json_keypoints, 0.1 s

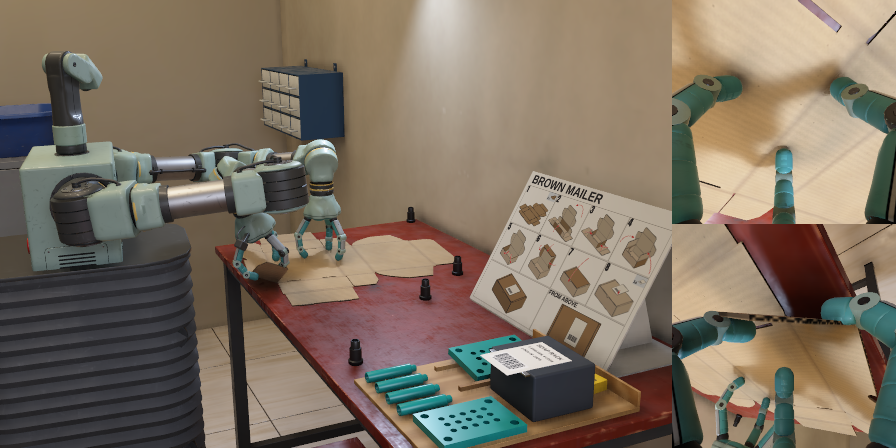R 427 0 42, 36 7 -93, -48 87 -12, 59, tips 0 -33 134, 44 14 137, -29 17 135. L 587 157 17, -1 -1 -100, 50 86 -1, 84, tips 0 50 147, 43 -21 146, -45 -26 146. Base. Camera 123 -1682 604, 25 93 -26, 96 -27 -3
{"right": {"points": [384.0, -7.5, 153.5, 446.0, -33.9, 46.6, 408.3, 34.8, 36.9], "thumb": [0.0, -33.0, 134.5], "index": [43.5, 14.0, 136.8], "middle": [-29.0, 17.1, 135.0]}, "left": {"points": [588.0, 157.9, 137.1, 613.4, 201.9, 16.6, 561.2, 112.0, 17.7], "thumb": [0.0, 50.4, 146.5], "index": [42.8, -21.4, 146.3], "middle": [-44.8, -25.9, 146.4]}, "base": [0.0, 0.0, 0.000]}

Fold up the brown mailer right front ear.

{"right": {"points": [413.1, -28.0, 168.2, 453.9, -44.0, 52.3, 452.6, 16.6, 59.6], "thumb": [0.0, -34.2, 135.6], "index": [23.3, 16.0, 134.3], "middle": [-28.9, 17.1, 135.1]}, "left": {"points": [586.5, 156.2, 120.7, 607.8, 194.0, 0.7, 565.0, 118.6, 0.7], "thumb": [0.0, 41.4, 146.0], "index": [31.8, -18.4, 145.8], "middle": [-34.3, -19.8, 145.9]}, "base": [0.0, 0.3, 0.000]}
